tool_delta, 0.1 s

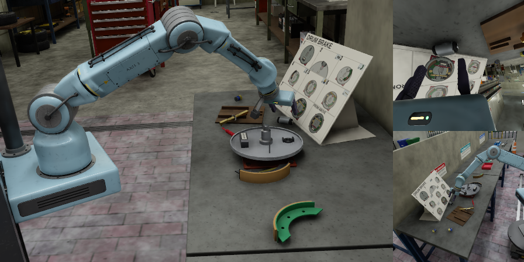R 240 520 1329, 31 83 46, -84 1 54, 66. Base. Camera 580, -3 40 91, 100 7 0

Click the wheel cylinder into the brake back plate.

R501500502499500500500
